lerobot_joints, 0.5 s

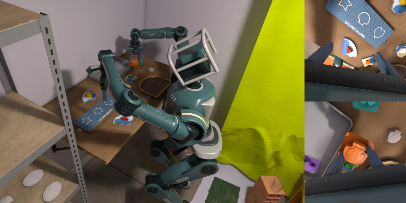R joints -13 118 9 93 -63 84 -107, 401 -485 926, 0 0 -100, -91 -41 0, 56. L joints 122 13 -98 76 -59 98 -117, 461 21 1022, 0 0 -100, 0 -100 0, 110. Torso joints 244. Base. Camera 185 950 1765, 3 -77 -64, -99 -10 7
{"right_j1.pos": -12.9, "right_j2.pos": 118.1, "right_j3.pos": 8.6, "right_j4.pos": 92.9, "right_j5.pos": -63.0, "right_j6.pos": 83.5, "right_j7.pos": -107.4, "right_grip.pos": 51, "left_j1.pos": 122.3, "left_j2.pos": 12.5, "left_j3.pos": -97.8, "left_j4.pos": 75.6, "left_j5.pos": -59.3, "left_j6.pos": 97.5, "left_j7.pos": -117.0, "left_grip.pos": 100, "t1.pos": 244.2, "forward.pos": 0.0, "left.pos": 0.0, "turn_left.pos": 0.0}

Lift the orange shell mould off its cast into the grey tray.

{"right_j1.pos": -43.1, "right_j2.pos": 135.7, "right_j3.pos": 25.5, "right_j4.pos": 69.9, "right_j5.pos": -50.1, "right_j6.pos": 78.5, "right_j7.pos": -109.8, "right_grip.pos": 48, "left_j1.pos": 122.2, "left_j2.pos": 12.5, "left_j3.pos": -97.8, "left_j4.pos": 75.5, "left_j5.pos": -59.3, "left_j6.pos": 97.6, "left_j7.pos": -117.1, "left_grip.pos": 100, "t1.pos": 244.1, "forward.pos": 0.0, "left.pos": 0.1, "turn_left.pos": 0.0}
